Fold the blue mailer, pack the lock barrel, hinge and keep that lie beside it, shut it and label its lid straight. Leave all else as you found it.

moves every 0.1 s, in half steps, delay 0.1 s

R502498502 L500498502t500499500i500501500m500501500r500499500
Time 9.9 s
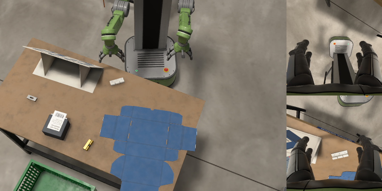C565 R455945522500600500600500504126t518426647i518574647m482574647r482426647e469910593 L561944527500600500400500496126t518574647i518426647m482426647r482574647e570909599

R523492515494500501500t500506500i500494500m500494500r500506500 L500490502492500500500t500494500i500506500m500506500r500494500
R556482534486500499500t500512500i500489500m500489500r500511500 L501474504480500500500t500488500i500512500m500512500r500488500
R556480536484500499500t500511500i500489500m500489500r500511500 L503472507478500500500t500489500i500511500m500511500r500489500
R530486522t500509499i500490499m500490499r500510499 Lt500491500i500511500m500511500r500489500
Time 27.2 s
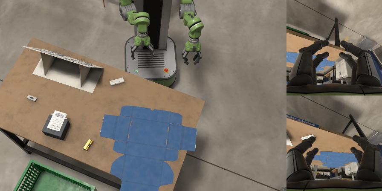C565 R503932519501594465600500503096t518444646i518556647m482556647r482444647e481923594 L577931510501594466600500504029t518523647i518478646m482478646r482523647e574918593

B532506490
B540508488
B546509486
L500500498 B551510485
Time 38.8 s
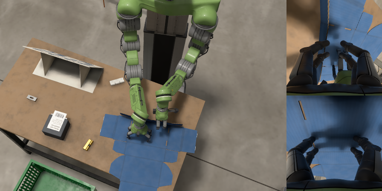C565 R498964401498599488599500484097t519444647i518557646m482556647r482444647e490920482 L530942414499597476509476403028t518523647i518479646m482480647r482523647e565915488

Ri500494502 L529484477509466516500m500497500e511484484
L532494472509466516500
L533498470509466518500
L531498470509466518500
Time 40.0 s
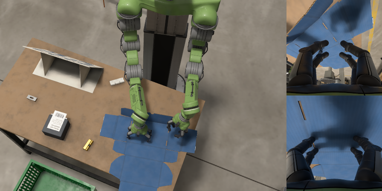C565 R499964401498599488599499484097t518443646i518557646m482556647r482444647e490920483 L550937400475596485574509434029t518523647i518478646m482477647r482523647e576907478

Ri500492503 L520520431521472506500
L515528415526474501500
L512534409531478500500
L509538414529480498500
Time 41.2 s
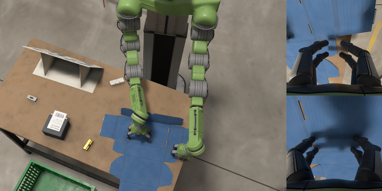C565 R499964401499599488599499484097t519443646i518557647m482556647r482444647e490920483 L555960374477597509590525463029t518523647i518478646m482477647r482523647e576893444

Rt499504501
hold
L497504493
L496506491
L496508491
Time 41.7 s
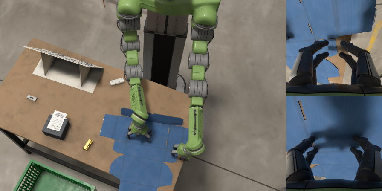C565 R499964401499599488599499484097t519443646i518557647m482556647r482444647e490920483 L555960373477597509590525463029t518523647i518478646m482477647r482523647e575893443

hold
Ri500489503
Rt498505502
hold
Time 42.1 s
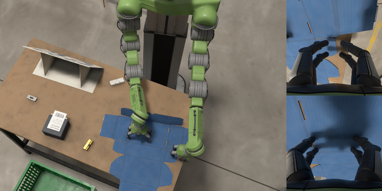C565 R499964401499599488599499484097t519443647i518557647m482556647r482444647e490920483 L555961373477597509590525463029t518523647i518478646m482477647r482523647e575893443

L495510497500496498500
Rt499505501 L490522500500492498500
L483526503
L477524503500496500500
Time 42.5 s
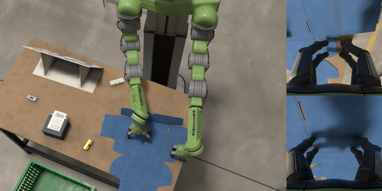C565 R499964401498599488599500483097t518443647i518557647m482556647r482444647e490920482 L553963374477597508591524466029t518523647i518478646m482477647r482523647e575895444

L480514500504498509500
L491506496510500522500
Rt499505500i500488502e503520517 L499502494514500533500e533482470
L503502495515500538500
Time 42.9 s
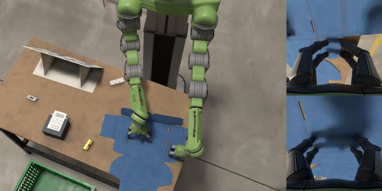C565 R499964401499599488599499483097t518443647i518557646m482556647r482444647e490919483 L551964374465593512587537468029t518522646i518478646m482477647r482525646e577893441

Re505530515 L501502494506500532500r500498500e533506488
Rt499507501 L498500500489500522500t500501500r500497500
L495500505477502514500
L494498509471502512500t500502501r500496500
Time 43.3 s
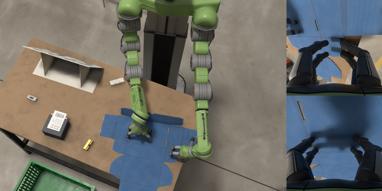C565 R499965401499599488599499483098t518443646i518556646m482556647r482444647e490920482 L552963374451587508580549466028t518522646i518478646m482477647r482526647e582900445

Ri500488504 L494500509467502514500t500502501r500495499
Rt500508502 L496502507464500515500r500493499
L495502505464502517500r500491498
L493504505464502515500t500502501r500491498
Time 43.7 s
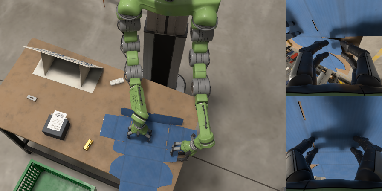C565 R499964401498599488599500483097t518444646i518557646m482556647r482444647e490920482 L552961375443581487576546454029t519522646i518478646m482477647r482525647e584914459

L493504505464500515500t500502501
Ri500487504 L491506502475492511500r500501500
L488506498489480506500r500503501
Ri500486503 L485508495498474502500
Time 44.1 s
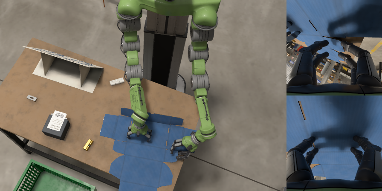C565 R499964401499599488599499484097t518443647i518557647m482556647r482444647e490920482 L551961376440574469576541450031t519524647i518478646m482477647r482521646e584923470

L482508496502472502500
Rt500508501 L482508496502472502500t499499500r500501500
L480510496502472502500t499497500
Ri500487503 L481506492504468503500t500495499
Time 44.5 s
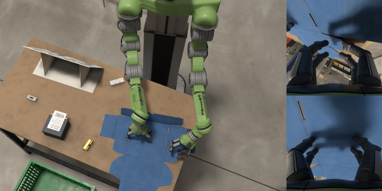C565 R499964401499599487599499484097t518443647i518556646m482556647r482444647e490920482 L551960376448574458585541467035t518528647i518478646m482477647r482522647e582926477

Rt499509501 L482502486507466504500t500493499
Rt499510501 L483498482511464504500t501491499
L482492480513466505500t500489498
L477482485522476504500t500486498
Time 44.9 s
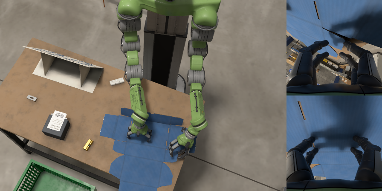C565 R499964401499599488599499483097t518443647i518556646m482556647r482444647e490921482 L550959373458577452590543491038t518532648i518478646m482477647r482523647e580926478

Rt500510501 L468474487532490504500t500484497
L463478490534504503500t501481496
L462490494534514503500t502479495
Rt500511501 L462502498532522502500t502477495
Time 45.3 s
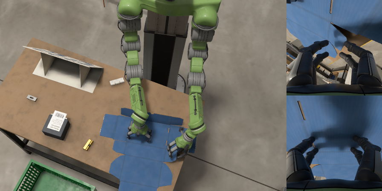C565 R499964401499599487599499484097t519443646i518556646m482556647r482444647e490921482 L548953372459586469590543500038t517532648i518478646m482477647r482523647e578915466

L459508500533524500500t502477495
L457514501533526500500t502478495
Rt499512501 L454520503530524502500t502481496
L478500496518516502500t501494498
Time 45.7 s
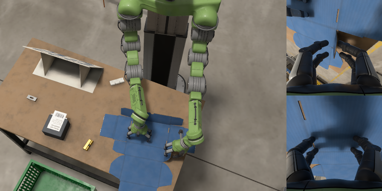C565 R498964401499599488599499484097t519445646i518558646m482556647r482444647e490921483 L540954374457590496590543492016t519509643i518478646m482477647r482523647e575903452

Ri500484503 L495498497t501500500
Lt500504501
Rt499508501i500482503 L501502496500500500500t500507502
Lt500508502
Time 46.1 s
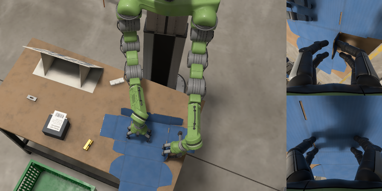C565 R498964401498599488599500483097t518445646i518558646m482556647r482444647e490920482 L540953374456590500589544491019t520513644i518478646m482477647r482523647e575900450

Lt499508502
Rt500509502i500483504 Lt499507502
Ri500482503 Lt499505501
Lt499503501
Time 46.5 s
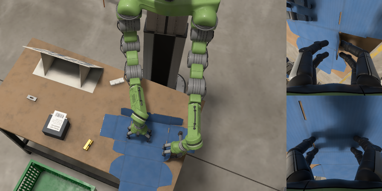C565 R498964401499599488599499484097t519444647i518557646m482556647r482444647e490920482 L540953374456590500590544491029t519522646i518478646m482477647r482523647e575900450

Ri500482503 Lt499502501
Rt499509501 L496502497
L479500502503508495500
Ri500482503 L460498506505518487500t500499499
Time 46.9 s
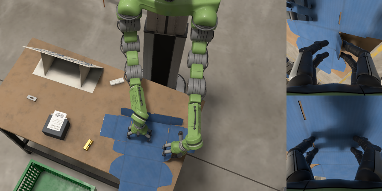C565 R499964401498599488599500484097t519443647i518557646m482556647r482444647e490920482 L539953374457590501590543490031t518525648i518478646m482477647r482523647e574899449

L443500509504518482500
L437508510502510482500t501498499
L437520510499504484500
L441530508498500487500
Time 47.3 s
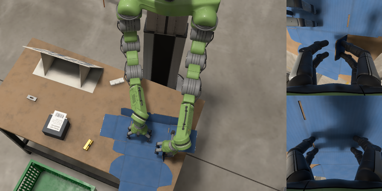C565 R499964401499599488599499484097t519444647i518557646m482556647r482444647e490920482 L528954377469595506593532482030t518524647i518478646m482477647r482524647e565895447

L449542508498500491500
L458548506499500494500t500499500i500501500m500502500
L480524500500500492500i500502500m500503499r500496499
Ri500481503 L505486495498500489500t500492497i500512496m500513496r500487496
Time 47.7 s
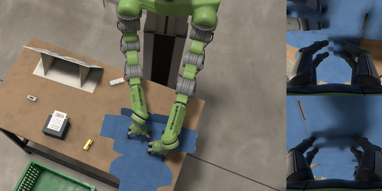C565 R498964401499599488599499484097t518444647i518557646m482556647r482444647e490920482 L520961379474597505595526482028t519522646i518478646m482478646r482523647e559897448

L533460488496500481500t500484494i500522491m500522491r500477491
L554460484495500473500t500477491i500531485m500531485r500469485
L555472483495500473500t500480491i500527486m500526486r500473486
L548496483497500477500t500491497i500517493m500518492r500485494
